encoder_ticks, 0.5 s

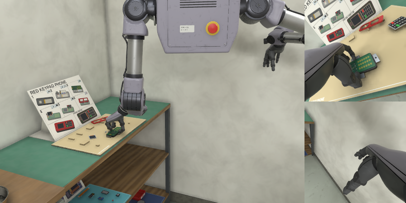R joints -13 72 124 45 -58 38, 456 -444 344, 0 0 -100, 100 0 0, 96, tips 15 -12 123, 26 105 124, 5 106 125, -16 106 122, -40 102 103. L joints -13 4 82 -37 -66 93, 327 400 15, 1 1 -100, -22 -98 -1, 24, tips 15 -20 109, 23 -73 110, 5 -45 65, -12 -42 57, -28 -40 52. Torso joints 675. Base. Camera -1131 97 648, 95 6 -30, 6 -100 -2
1895,2863,3457,2565,1387,2486,96,15,-12,123,26,105,124,5,106,125,-16,106,122,-40,102,103,1904,2093,2986,1632,1301,3106,24,15,-20,109,23,-73,110,5,-45,65,-12,-42,57,-28,-40,52,675,0,0,2048

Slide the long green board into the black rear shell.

1895,2864,3457,2565,1388,2487,96,15,-12,123,26,105,124,5,106,125,-16,106,122,-40,102,103,1905,2093,2985,1631,1300,3107,27,15,-17,109,23,-75,110,5,-45,64,-12,-42,57,-28,-39,52,675,0,0,2048
